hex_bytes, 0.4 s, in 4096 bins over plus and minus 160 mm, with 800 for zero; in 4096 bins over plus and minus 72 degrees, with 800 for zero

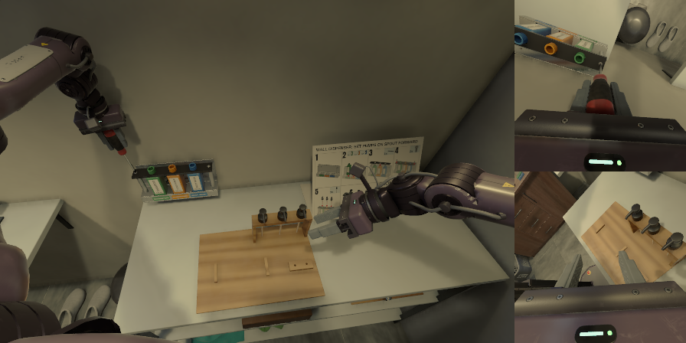R 144 501 287, -74 67 5, 40 38 83, 56. L -428 468 549, -1 100 8, -94 2 -35, 29. Base. Head 16 47. Camera 809, 0 73 68, 100 0 0

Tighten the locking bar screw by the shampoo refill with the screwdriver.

8018068018008008007E57F78098028007F9CD3FFF800800800800800
